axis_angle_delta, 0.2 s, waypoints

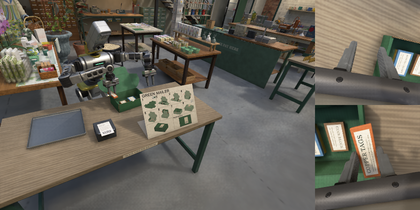R 438 -87 131, 8 -1 -100, -1 -100 1, 33. L 543 219 161, 30 -4 -95, -15 -99 0, 40. Base. Camera 1441 -654 806, -56 61 -56, 70 71 7

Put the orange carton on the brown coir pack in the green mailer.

right position: 1.7 6.3 -0.1; rotation: 0.05 -0.11 -0.99 6.0; gripper: 0.0
left position: 0.0 0.0 0.0
base: 0.0 0.0 0.0
